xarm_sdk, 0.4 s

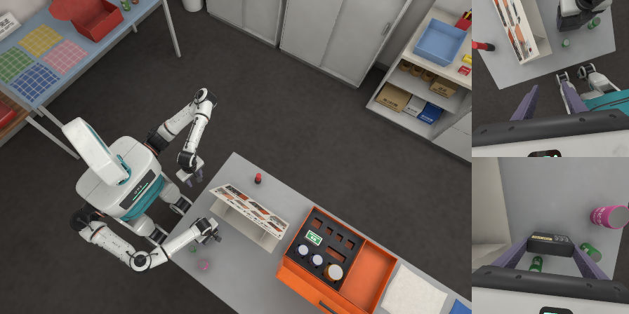R 464 46 54, 0 0 -100, -17 -98 0, 105. L 285 206 288, 0 0 -100, -18 -98 0, 58. Base. Camera 752 -60 1675, -25 32 -92, 82 58 -2
right.set_servo_cartesian([464.0, 46.2, 53.9, 179.8, 0.0, -10.0])
right.set_gripper_position(695)
left.set_servo_cartesian([285.3, 205.9, 287.7, 179.9, -0.2, -10.3])
left.set_gripper_position(385)
base.move(0.0, 0.0, 0.0)

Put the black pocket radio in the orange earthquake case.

right.set_servo_cartesian([464.1, 46.4, 54.0, 179.7, 0.0, -10.0])
right.set_gripper_position(628)
base.move(-0.1, 0.0, 0.0)
